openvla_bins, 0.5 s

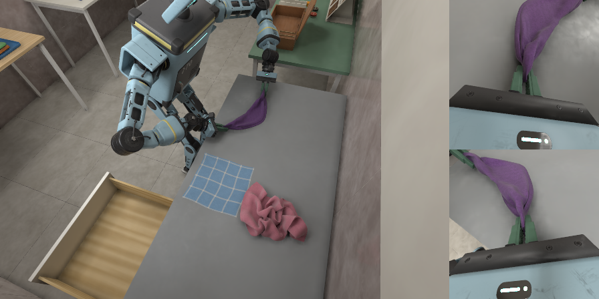R 2 -109 1241, 81 8 58, 32 77 -55, 7. L 222 -316 1374, -15 97 18, -97 -19 17, 8. Base. Camera 1792, -4 -57 -82

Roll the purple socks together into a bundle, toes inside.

155 102 103 103 73 167 9 128 128 128 128 128 128 11 128 128 128
